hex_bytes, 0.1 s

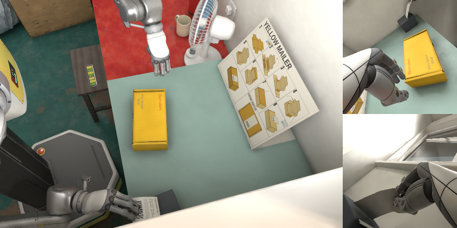R -77 889 136, 87 39 -29, 43 -90 9, 0, tips 17 44 133, 25 56 135, 7 56 136, -12 53 131. L -24 890 659, 0 100 0, -38 0 92, 25, tips 15 -30 134, 25 -71 136, 7 -71 135, -11 -72 131. Base. Camera 1823, 3 89 46, 100 -4 0

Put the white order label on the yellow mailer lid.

8358397B57F37AE82FFFF80080E7F98008008008008008008008008007FD805802800800800C27800800800800800800800800800800800800800800800
